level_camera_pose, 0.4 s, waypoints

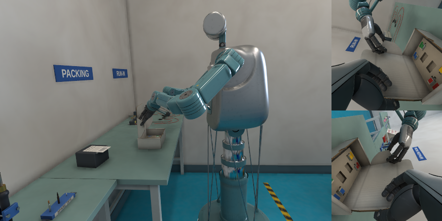R -127 257 1326, -60 80 5, -36 -21 -91, 32, tips 15 23 125, 21 69 125, 4 70 126. L -152 256 1129, -59 80 11, 10 21 -97, 31, tips 15 -23 125, 21 -69 125, 3 -69 126. Base. Camera 421, -1 17 98, 100 6 0
R468564582440580505464479409032t500500500i500500500m500500500 L462564532441580511510521403031t500500500i500500500m500500500 B500500500

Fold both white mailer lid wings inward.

R468564581440580507462479410027t501504499i500499500m501499499 L462564533441580509514521403026t501495499m501500499 B500501500
